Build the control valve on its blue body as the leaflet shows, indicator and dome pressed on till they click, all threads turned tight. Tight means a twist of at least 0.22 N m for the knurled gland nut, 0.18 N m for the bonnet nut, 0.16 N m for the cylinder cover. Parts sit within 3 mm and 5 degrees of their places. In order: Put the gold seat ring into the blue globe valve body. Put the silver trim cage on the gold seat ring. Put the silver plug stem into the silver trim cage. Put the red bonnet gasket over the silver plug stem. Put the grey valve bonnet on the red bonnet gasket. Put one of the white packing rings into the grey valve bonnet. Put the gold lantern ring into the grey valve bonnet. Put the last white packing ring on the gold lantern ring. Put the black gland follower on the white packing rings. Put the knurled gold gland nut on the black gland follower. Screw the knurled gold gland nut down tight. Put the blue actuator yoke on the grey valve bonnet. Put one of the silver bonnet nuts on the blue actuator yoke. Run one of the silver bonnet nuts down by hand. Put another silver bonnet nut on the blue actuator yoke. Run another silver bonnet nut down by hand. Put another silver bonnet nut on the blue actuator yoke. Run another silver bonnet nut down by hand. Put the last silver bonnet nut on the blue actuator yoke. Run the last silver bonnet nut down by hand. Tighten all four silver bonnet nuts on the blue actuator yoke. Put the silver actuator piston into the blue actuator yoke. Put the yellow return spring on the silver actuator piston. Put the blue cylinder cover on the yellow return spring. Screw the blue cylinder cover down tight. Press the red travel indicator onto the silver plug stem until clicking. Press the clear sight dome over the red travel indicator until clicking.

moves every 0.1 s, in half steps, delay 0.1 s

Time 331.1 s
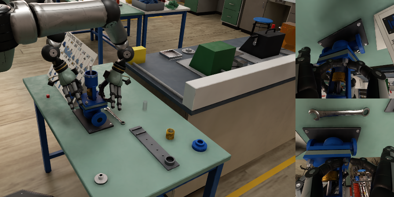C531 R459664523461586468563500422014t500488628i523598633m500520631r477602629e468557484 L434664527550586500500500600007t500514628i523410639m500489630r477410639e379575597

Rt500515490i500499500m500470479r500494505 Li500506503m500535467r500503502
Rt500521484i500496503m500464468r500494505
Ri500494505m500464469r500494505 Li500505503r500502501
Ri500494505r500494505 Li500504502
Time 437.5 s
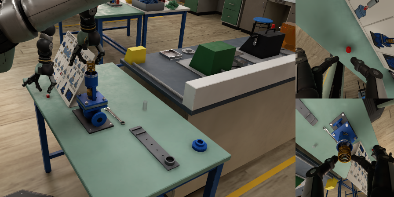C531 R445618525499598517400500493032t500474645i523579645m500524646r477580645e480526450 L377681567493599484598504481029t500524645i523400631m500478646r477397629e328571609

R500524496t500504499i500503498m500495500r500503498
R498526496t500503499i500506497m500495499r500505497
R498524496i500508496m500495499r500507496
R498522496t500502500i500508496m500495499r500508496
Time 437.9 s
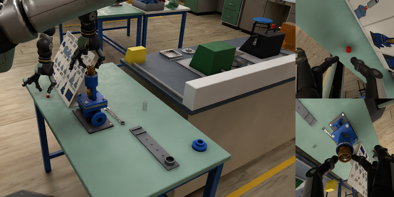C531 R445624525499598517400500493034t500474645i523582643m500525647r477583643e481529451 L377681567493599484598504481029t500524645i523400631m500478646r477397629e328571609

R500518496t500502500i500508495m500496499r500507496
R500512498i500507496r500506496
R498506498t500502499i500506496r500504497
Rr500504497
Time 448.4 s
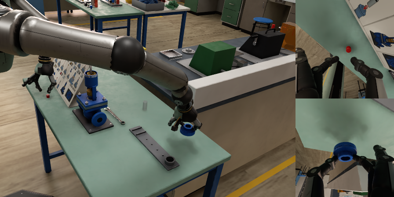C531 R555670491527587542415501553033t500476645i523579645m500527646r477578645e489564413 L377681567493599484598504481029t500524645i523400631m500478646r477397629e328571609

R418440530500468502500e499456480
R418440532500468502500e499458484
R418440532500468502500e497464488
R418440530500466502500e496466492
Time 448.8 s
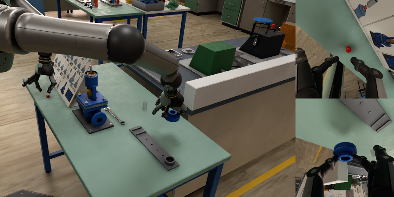C531 R535656498515587547404501529033t500476644i523579645m500527646r477578645e488555407 L377681567493599484598504481029t500524645i523400631m500478646r477397629e328570609

R418440530500466500500e496466496
R420440532500468500500e498468504
R418442530500468502500e498468508
R416442532500466502500
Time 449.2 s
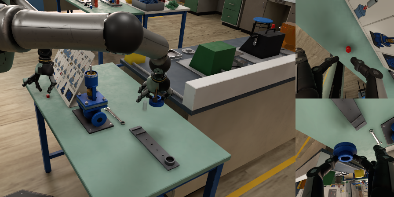C531 R517643505503587549400501504033t500476645i523579645m500527646r477578645e487548405 L378681567493599484598504481029t500524645i523400631m500478646r477397629e328571609

R416444530500468502500
R416444530500468500500
R414444530500466500500
R414446530500466502500
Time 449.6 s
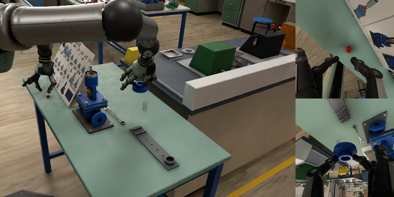C531 R501632511492587549402500483033t500476645i523579645m500527646r477578645e487541407 L377681567493599484598504481029t500524645i523400631m500478646r477397629e328571609

R414448530500468502500e498466532
R413450528500468500500e496464536
R410450530500468500500e496466538
R409456528500468500500e496472542
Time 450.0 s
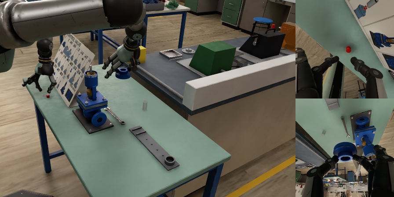C531 R479620518479587544410500456033t500476644i523579645m500527646r477578645e486534412 L377681567493599484598504481029t500524645i523400631m500478646r477397629e328571609

R407460526500466502500e496472546
R405468525500466502500
R407478522500470500500
R419490516500474500500
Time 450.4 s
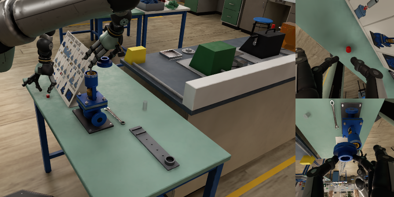C531 R459612524468587537424500435033t500476644i523579645m500527646r477578645e485528422 L377681567493599484598504481029t500524645i523400631m500478646r477397629e328571609

R441502509500480500500
R468508500
R490506498
hold
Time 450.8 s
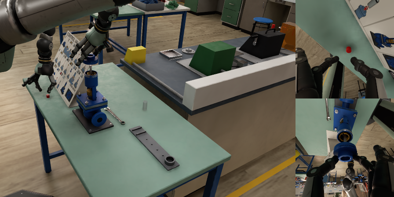C531 R445612526464588532434500425033t500476644i523579645m500527646r477578645e484526429 L377681567493599484598504481029t500524645i523400631m500478646r477397629e328571609

hold
hold
hold
hold
R502510494502500502500
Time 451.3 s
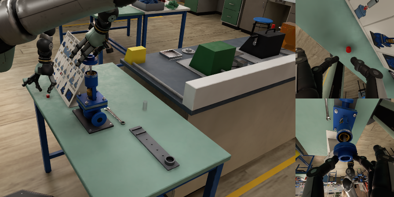C531 R445612526463587532434500425033t500476644i523579645m500527646r477578645e485527429 L377681567493599484598504481029t500524645i523400631m500478646r477397629e328571609

R504520492
R504522494502500502500
R502520494
R500516496
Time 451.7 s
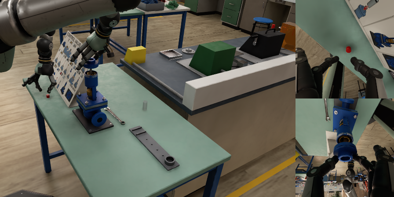C531 R446616526462586533434500425033t500476644i523579645m500527646r477578645e486529429 L377681567493599484598504481029t500524645i523400631m500478646r477397629e328571609

R498514498
R498518498e502504508
R500520496
R500514496
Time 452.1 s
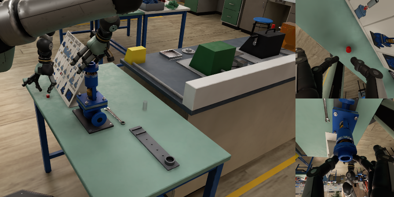C531 R446620526462586533434500425033t500476644i523579645m500527646r477578645e486531430 L377681567493599484598504481029t500524645i523400631m500478646r477397629e328571609

R498508496
R498502498
R498500498
hold
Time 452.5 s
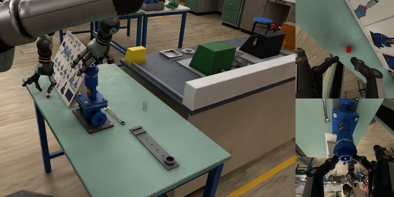C531 R446622526462586533434500425033t500476644i523579645m500527646r477578645e487532430 L377681567493599484598504481029t500524645i523400631m500478646r477397629e328571609

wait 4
R500498496
hold
hold
hold
R498500496
R498504496
R498506498498500500500
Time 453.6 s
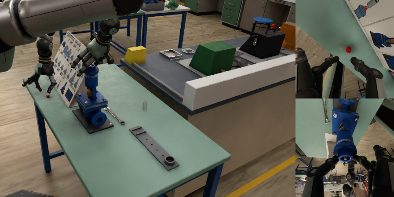C531 R446623525462586533434500425033t500476644i523579645m500527646r477578645e487532430 L377681567493599484598504481029t500524645i523400631m500478646r477397629e328570609

R498506498
R498508496
R500508496
R500506496
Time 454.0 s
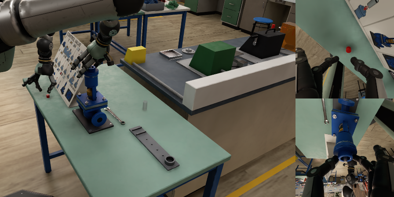C531 R446625525462587532434499425033t500476644i523579645m500527646r477578645e487533431 L377681567493599484598504481029t500524645i523400631m500478646r477397629e328570609

R500506496
R500506496
R500498496500500500500
hold
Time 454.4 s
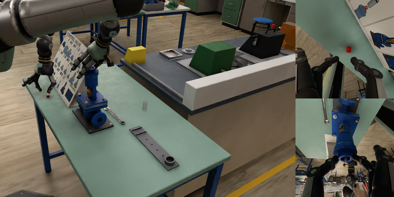C531 R446625525462587533434500425033t500476644i523579645m500527646r477578645e487534431 L377681567493599484598504481029t500524645i523400631m500478646r477397629e328570609

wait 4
Rt500510497m500483495
Rt500504499m500493498
Rt500499500m500500501
Rm500501500
Rt500499500
Rt500499500m500501500
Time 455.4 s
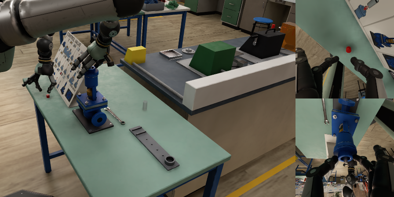C531 R446625525462587532434499425037t500474645i523579645m500529647r477578645e487534431 L377681567493599484598504481029t500524645i523400631m500478646r477397629e328570609

Rt500498500m500502500
Rt500493500i500505497m500505500r500506497
Ri500513492m500505500r500514492
Rt500495500i500514492m500505499r500516491
Ri500515490r500516490
Ri500512491m500501500r500512492
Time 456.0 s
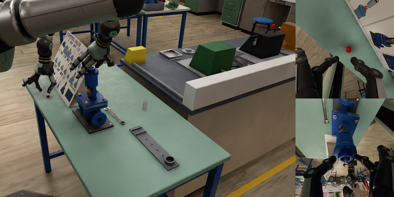C531 R446625525462587532434499425047t500468645i523589639m500533647r477589639e487534431 L377681567493599484598504481029t500524645i523400631m500478646r477397629e328570609

Ri500509493m500498500r500509493
Ri500506495
hold
hold
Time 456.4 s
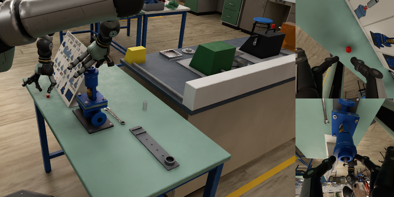C531 R446625525462587532434499425048t500467645i523602630m500533646r477601631e487534431 L377681567493599484598504481029t500524645i523400631m500478646r477397629e328570609

R498498498492500492500i500502498r500501499
R496496498483500481500
R496494500481500477500
R496496500483500477500
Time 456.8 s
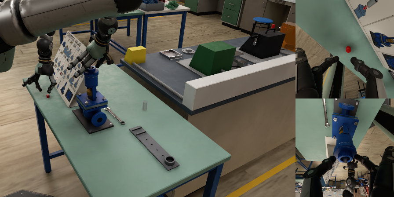C531 R446625525468591527434499425047t500467645i523600631m500532646r477602630e485530436 L378681567493599484598504481029t500524645i523400631m500478646r477397629e328570609

R496496498487500483500
R498496494492500492500r500502498
R513498483496500496500
R529500471
